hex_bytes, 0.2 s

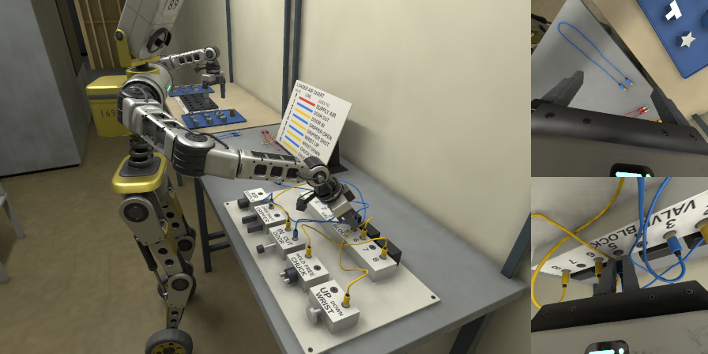R 239 535 705, 58 81 10, -17 0 98, 11. L -244 424 1542, 0 100 0, 52 0 85, 110. Base. Camera 1491, 0 49 87, 100 0 0

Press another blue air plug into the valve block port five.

80A800811800800800FF2800800800800800800000800800800
